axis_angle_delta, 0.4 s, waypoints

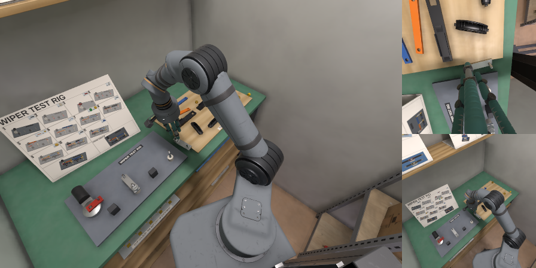R 536 74 68, 3 -13 -99, -43 -90 10, 31. Camera 10 143 732, 57 -21 -79, -35 -94 0

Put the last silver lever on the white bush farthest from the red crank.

position: -0.2 0.1 -2.7; rotation: -0.52 -0.83 0.18 2.8
